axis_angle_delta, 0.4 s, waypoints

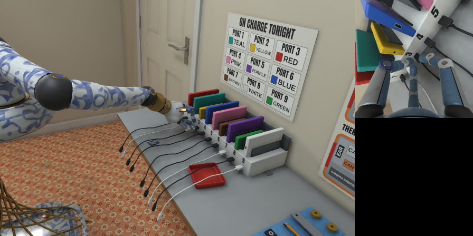R 710 -191 832, 80 0 -60, -60 -2 -80, 15, tips 0 -9 143, 18 10 146, -15 7 146. Base. Camera 201 -1005 1367, 42 77 -47, 89 -46 4

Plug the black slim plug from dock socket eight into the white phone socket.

position: -0.4 0.0 0.4; rotation: 0.20 0.57 0.80 0.1; gripper: 1.9; thumb: 0.0 -0.8 0.3; index: -0.3 -0.2 0.0; middle: 0.0 0.1 0.0
base: 0.0 0.0 0.0
